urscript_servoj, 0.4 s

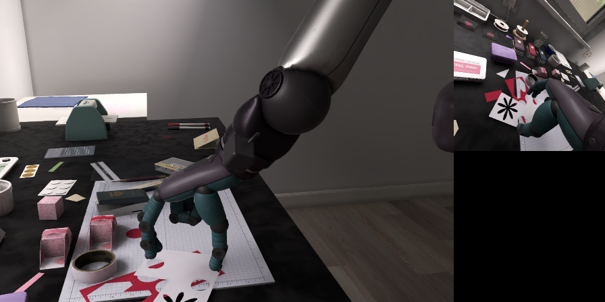R joints -77 52 -15 100 -82 20 132, 361 461 62, 5 4 -100, 96 28 6, 68, tips 15 5 124, 23 88 125, 6 89 125, -10 40 66, -21 39 60. Torso joints 680. Camera 45 820 344, 55 -78 -30, -82 -57 0
servoj([-1.3422, 0.9065, -0.2576, 1.7378, -1.4369, 0.3444, 2.3038])
rq_move(73)
set_thumb([0.015, 0.005, 0.124])
set_index([0.023, 0.088, 0.125])
set_middle([0.006, 0.089, 0.125])
set_ring([-0.010, 0.040, 0.066])
set_little([-0.021, 0.039, 0.060])
set_torso([0.680])

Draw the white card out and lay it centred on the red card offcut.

servoj([-1.5257, 0.7919, -0.3719, 1.8786, -1.6255, 0.4958, 2.5398])
set_little([-0.022, 0.039, 0.059])
